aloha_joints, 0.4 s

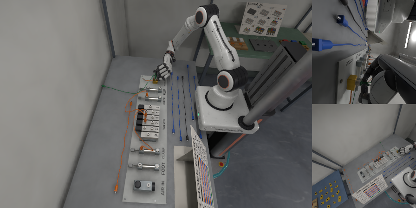R joints 60 53 96 11 111 103, 461 -255 61, 75 42 -51, -43 90 12, 0, tips 21 51 154, 26 78 158, 9 64 89, -15 61 79, -31 60 72. Torso joints 558. Base. Camera 460 617 903, -2 -60 -80, -100 -5 6
[1.047, 0.926, 1.667, 0.195, 1.934, 1.805, 0.00, 0.021, 0.051, 0.154, 0.026, 0.078, 0.158, 0.009, 0.064, 0.089, -0.015, 0.061, 0.079, -0.031, 0.060, 0.072, 0.558, 0.000, 0.000, 0.000]

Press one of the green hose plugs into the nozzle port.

[1.063, 0.900, 1.677, 0.165, 1.962, 1.796, 0.02, 0.021, 0.048, 0.153, 0.025, 0.081, 0.158, 0.009, 0.064, 0.089, -0.015, 0.061, 0.079, -0.031, 0.060, 0.072, 0.558, 0.000, 0.000, 0.000]
